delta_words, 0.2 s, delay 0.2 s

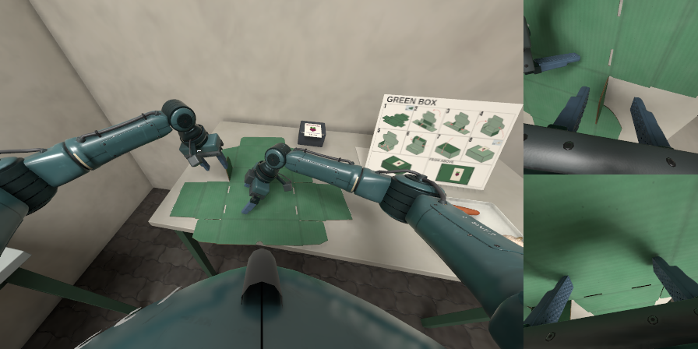R -53 487 379, -48 88 0, -1 0 -100, 106. L -154 393 437, 21 96 21, -98 20 6, 56. Base. Head 0 45. Camera 505, 0 71 71, 100 0 0

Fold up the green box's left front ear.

R left 1 down 14 near 1 tipright 1 open 1 L left 27 down 23 near 94 tipnear 7 cw 1 tipleft 7 B500500500
